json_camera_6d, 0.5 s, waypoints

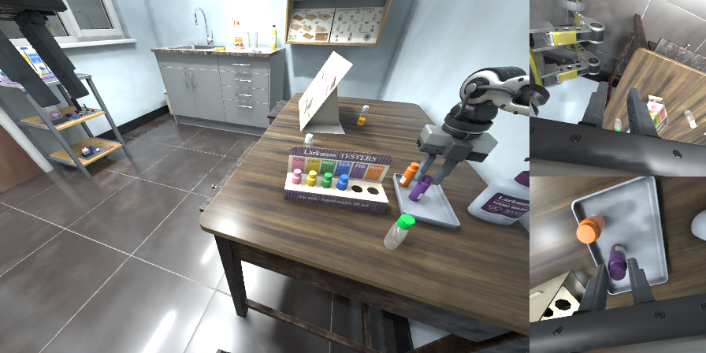R 406 2 469, 1 78 63, 91 25 -32, 26. L -244 -102 225, 25 80 55, 20 -60 78, 26. Base. Camera 375, 0 -78 -63
{"right": {"position": [0.406, 0.002, 0.469], "rotation": [0.412, -0.573, 0.708, 0.911, 0.255, -0.325], "gripper": 0.026}, "left": {"position": [-0.244, -0.102, 0.225], "rotation": [-0.949, 0.086, 0.304, 0.195, -0.597, 0.778], "gripper": 0.026}, "base": [0.000, 0.000, 0.000]}

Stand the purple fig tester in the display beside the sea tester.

{"right": {"position": [0.406, -0.007, 0.462], "rotation": [0.412, -0.573, 0.708, 0.911, 0.255, -0.324], "gripper": 0.014}, "left": {"position": [-0.244, -0.102, 0.225], "rotation": [-0.949, 0.086, 0.304, 0.195, -0.597, 0.778], "gripper": 0.026}, "base": [0.000, 0.000, 0.000]}
